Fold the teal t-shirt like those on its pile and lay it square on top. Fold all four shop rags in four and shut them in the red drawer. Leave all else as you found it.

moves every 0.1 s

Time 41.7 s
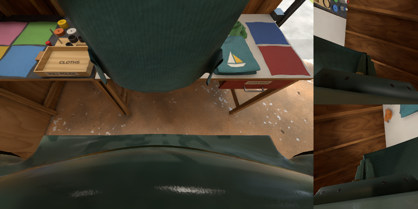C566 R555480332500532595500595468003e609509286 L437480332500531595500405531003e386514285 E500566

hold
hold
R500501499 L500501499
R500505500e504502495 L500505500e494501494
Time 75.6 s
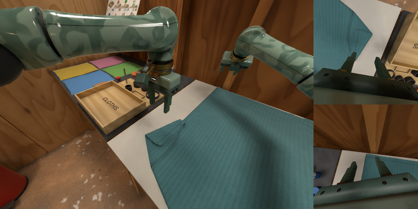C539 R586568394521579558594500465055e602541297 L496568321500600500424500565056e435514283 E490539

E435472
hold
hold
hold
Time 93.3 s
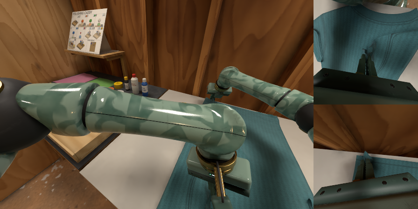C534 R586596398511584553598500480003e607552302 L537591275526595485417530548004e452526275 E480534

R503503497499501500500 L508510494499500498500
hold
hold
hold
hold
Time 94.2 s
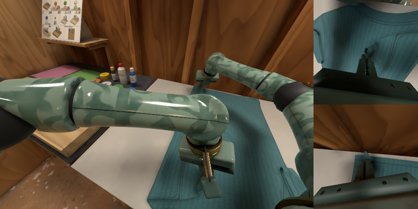C541 R562593409504585553600500492003e596550317 L532590279528595488412531536004e447525269 E472541

E428561
E452540
hold
hold
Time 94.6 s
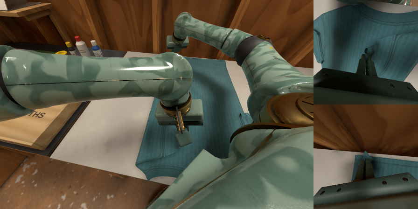C551 R524590419493585553599500513003e576546336 L520586286530595494406531517004e439522260 E460551

hold
hold
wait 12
R498501500499500500500 L500503500
R496502500 L499506500
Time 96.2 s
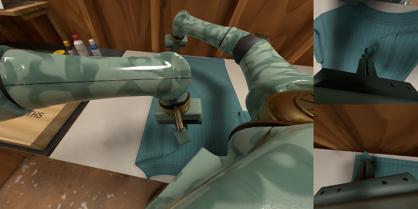C551 R522590419493585552599500514003e574546337 L520587287530595495406531516004e439522259 E460552

R494503501499500500500 L498507500
R494503501498500500500 L497506500
R494502500 L497506500
R495501500499500500500 L497506500
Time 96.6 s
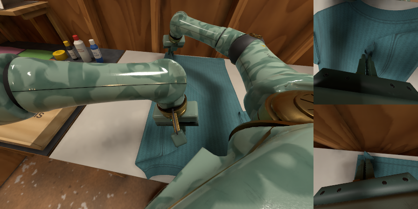C551 R520591420493586550599500514003e571546338 L519590287530595494406531516004e438523259 E460552

R498501500 L498504499
hold
hold
hold
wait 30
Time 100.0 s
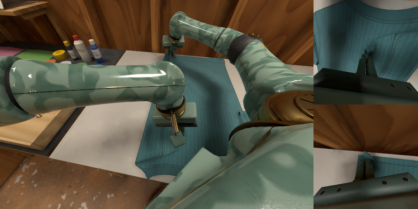C551 R519592420493586550599500514003e570546338 L518591287530595495406531516004e438524259 E460552

R502499499500500500510 L503500499500500498510
R505498499500500500519 L505499499500500497518
R507498499 L506499499500500497500
R507498499500500500511 L506498498499500497511
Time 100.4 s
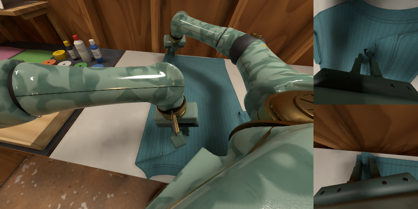C551 R521591420493586550599500514033e572546338 L520591287534594494407534516033e438525260 E460552

R507499498 L506499498499500497500
R507499498 L506499499499500496500
R510499498 L508498498499500495500
R514498497 L508497498499500494500
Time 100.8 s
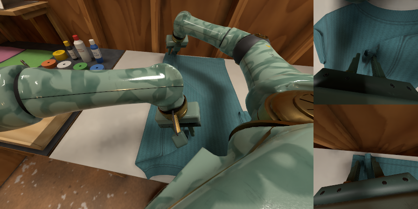C551 R525591419493586550599500514033e574546337 L523590286539592493410540516033e437528260 E460552

R517498496 L509498498499500494500
R517498496 L509498498499500494500
R516499497 L509498497499500494500
R515496496500500500507 L507496498499500494507
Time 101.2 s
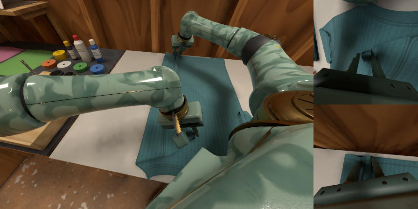C551 R532591418493587550599500514034e580545335 L526590286547588491414548515033e436531260 E460552

R509484491 L501486500
R504471486500500500507 L495476502500500500514
R500463483 L491470502
R499463483500500500507 L490470503501500502508
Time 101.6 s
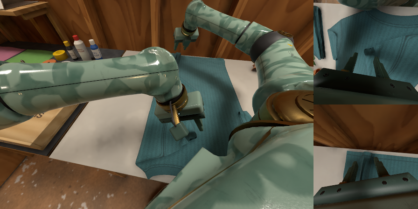C551 R533579412493586550599500514054e585543332 L524580287548587491414549515055e434528259 E460552

R499464483e505487498 L490470503
R499466484 L492472503500500502500
R499477489 L495481501500500501500
L498493500
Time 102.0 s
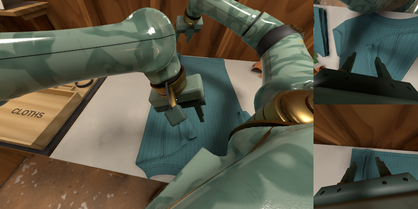C551 R532568407493586550599500514055e587539332 L521570288546588492413547515055e433521258 E460552

hold
hold
hold
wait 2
L501500499
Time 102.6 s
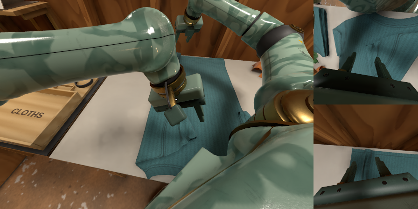C551 R532568407493586550599500514055e587539331 L521571288547588492413547515055e432521257 E460552

L501500499
hold
hold
B499499500
B496497500
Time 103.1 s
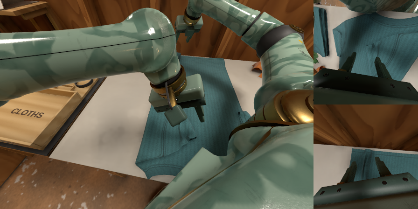C551 R533568407493586550599500514055e587539331 L521571288547588492413547515055e433521257 E460552

B491493500
B486489500
B481485499
B477482499
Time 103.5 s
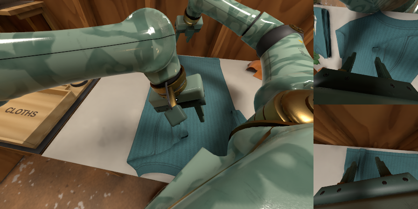C551 R533568407493586550599500514055e585539332 L521571288547588492413547515055e431521258 E460552

B473478500
B469475500
B466473499
B463472499
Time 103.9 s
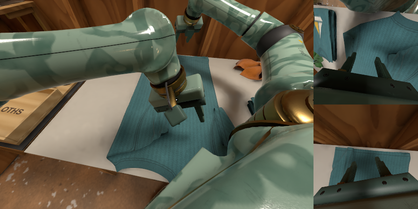C551 R532568407493586550599500514055e587539331 L521571288547588492413547515055e433521257 E460552

B461469499
B459468499
B458467499
B457467499
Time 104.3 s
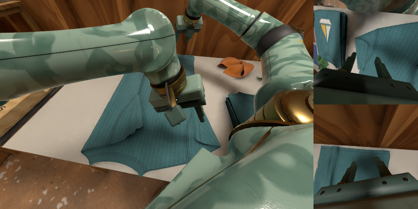C551 R532568407493586550599500514055e584539332 L521571288547588492413547515055e430521258 E460552

B458466499
B458467499
B460468499
B462470500
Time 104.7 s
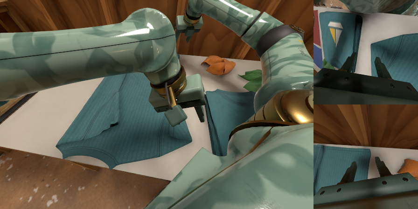C551 R532568407493586550599500514055e584539332 L521571288546588492413547515055e430522258 E460552

B465472500
B467474499
B470476499
B474480499
